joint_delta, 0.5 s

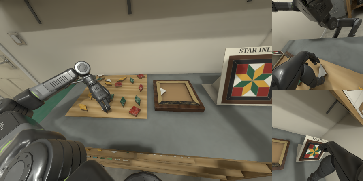R joints 134 18 -83 56 -95 95 -142, 600 -116 1228, 0 0 -100, 100 0 0, 96, tips 15 -12 123, 21 106 124, 4 106 125, -13 107 122, -28 104 102. L joints 118 103 -103 110 125 -96 -85, 274 425 889, 0 0 -100, 14 99 0, 48, tips 15 -15 124, 23 -78 125, 6 -79 125, -10 -40 66, -22 -39 60. Torso joints 196. Base. Head 36 35. Camera 136 54 1287, 57 48 -66, 58 -81 -8

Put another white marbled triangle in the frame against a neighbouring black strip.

L481511480506486525472499t500500500i500500500m500500500r501499500l500500500 B500500500
